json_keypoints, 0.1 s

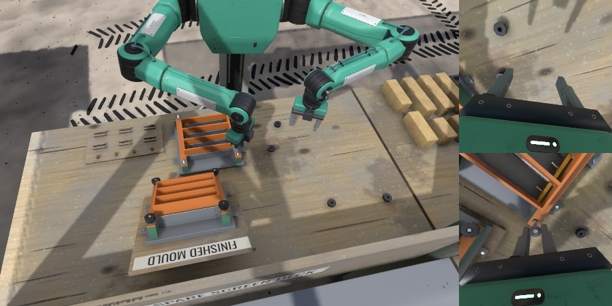R 622 -7 108, 0 -1 -100, -83 57 0, 21. L 528 239 115, 0 0 -100, 29 96 0, 81. Base. Camera 1188 -58 953, -54 2 -84, 1 100 1
{"right": {"points": [622.3, -6.1, 228.1, 639.0, -18.4, 108.2, 605.3, 4.8, 108.1]}, "left": {"points": [527.5, 239.5, 234.6, 542.7, 287.4, 114.5, 513.3, 191.0, 114.7]}, "base": [0.0, 0.0, 0.000]}

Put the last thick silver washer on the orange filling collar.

{"right": {"points": [622.6, -6.3, 218.2, 630.8, -12.7, 98.2, 614.3, -1.4, 98.1]}, "left": {"points": [527.6, 239.5, 234.5, 542.7, 287.5, 114.5, 513.3, 191.1, 114.6]}, "base": [-0.1, 0.0, 0.000]}
